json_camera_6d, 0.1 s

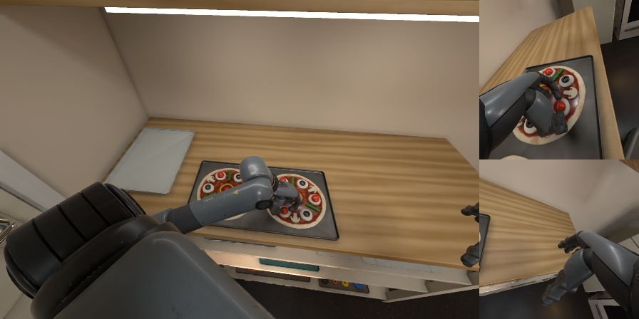R 446 144 351, 0 67 74, 71 -52 48, 96, tips 17 -13 122, 29 106 123, 6 107 125, -18 107 121. L 150 172 618, 5 81 59, -91 28 -30, 12, tips 17 -25 108, 26 -65 109, 6 -44 69, -13 -41 62. Base. Head 38 48. Camera 1451, 0 -67 -74
{"right": {"position": [0.446, 0.144, 0.351], "rotation": [-0.707, -0.527, 0.473, 0.708, -0.522, 0.476], "gripper": 0.096, "thumb": [0.017, -0.013, 0.122], "index": [0.029, 0.106, 0.123], "middle": [0.006, 0.107, 0.125], "ring": [-0.018, 0.107, 0.121]}, "left": {"position": [0.150, 0.172, 0.618], "rotation": [0.406, 0.521, -0.751, -0.913, 0.275, -0.302], "gripper": 0.012, "thumb": [0.017, -0.025, 0.108], "index": [0.026, -0.065, 0.109], "middle": [0.006, -0.044, 0.069], "ring": [-0.013, -0.041, 0.062]}, "base": [0.000, 0.000, 0.000], "head": [0.663, 0.836]}

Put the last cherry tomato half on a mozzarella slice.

{"right": {"position": [0.446, 0.144, 0.351], "rotation": [-0.707, -0.527, 0.473, 0.708, -0.522, 0.476], "gripper": 0.096, "thumb": [0.017, -0.013, 0.122], "index": [0.029, 0.106, 0.124], "middle": [0.006, 0.107, 0.125], "ring": [-0.018, 0.107, 0.121]}, "left": {"position": [0.150, 0.165, 0.611], "rotation": [0.405, 0.521, -0.751, -0.913, 0.275, -0.302], "gripper": 0.022, "thumb": [0.017, -0.017, 0.109], "index": [0.027, -0.074, 0.109], "middle": [0.006, -0.044, 0.072], "ring": [-0.013, -0.040, 0.064]}, "base": [0.000, 0.000, 0.000], "head": [0.662, 0.837]}
